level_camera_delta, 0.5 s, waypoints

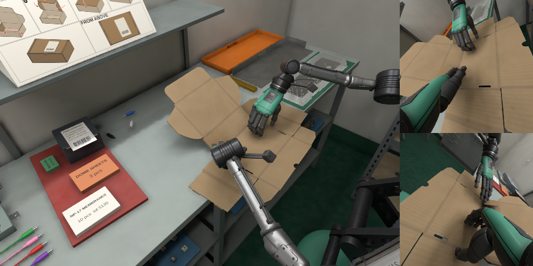R 216 653 741, -1 100 0, -73 -1 -68, 61, tips 15 10 124, 21 84 125, 4 87 125, -12 89 121, -28 90 109. L 73 660 548, 0 100 1, -9 1 -100, 30, tips 55 -104 74, 26 -143 96, 6 -155 100, -18 -144 97, -40 -123 85. Base. Camera 1470, -2 67 74, 100 3 0

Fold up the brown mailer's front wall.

R502510502500500499505t500496500i500503500m500501500r500500500 L514430470500506500499t500500500i500500500m499501501l501500500 B500500500
